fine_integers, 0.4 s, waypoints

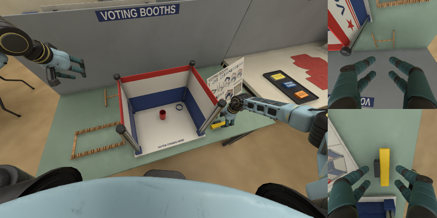R 494 -362 71, 0 0 -100, -94 -34 0, 56, tips 18 -36 131, 19 36 131, -19 36 131, -19 -36 131. L 486 399 432, 52 8 -85, -23 97 -5, 28, tips 18 22 131, 19 -22 132, -19 -22 131, -19 22 131. Base. Camera 124 5 730, 55 4 -83, 7 -100 0
49365,-36188,7101,25670,-18108,-64,5609,1819,-3603,13080,1857,3626,13089,-1857,3621,13124,-1857,-3612,13077,48625,39855,43199,-3190,25691,171,2802,1832,2188,13117,1857,-2234,13151,-1857,-2231,13101,-1857,2228,13108,0,0,0

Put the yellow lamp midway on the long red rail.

49444,-35863,1967,25949,-17698,95,5636,1815,-3603,13082,1857,3646,13088,-1857,3621,13129,-1857,-3608,13082,48632,39858,43190,-3189,25690,167,2795,1843,2269,13126,1857,-2225,13157,-1857,-2218,13104,-1857,2266,13111,5,1,-1
